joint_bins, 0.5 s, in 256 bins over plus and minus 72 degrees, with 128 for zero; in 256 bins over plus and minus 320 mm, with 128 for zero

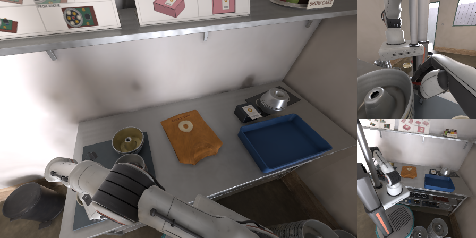R joints -95 61 65 -113 -147 111, 35 446 931, 39 -49 -78, -61 -77 18, 6, tips 21 53 176, 33 81 177, 9 81 180, -14 62 79, -31 60 72. Torso joints 583. Base. Head 26 50. Camera 8 194 1645, 58 28 -77, 44 -90 0

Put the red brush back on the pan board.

128 129 127 127 126 129 0 127 125 129 129 130 129 128 129 129 128 128 128 128 128 128 128 128 128 128 128 128
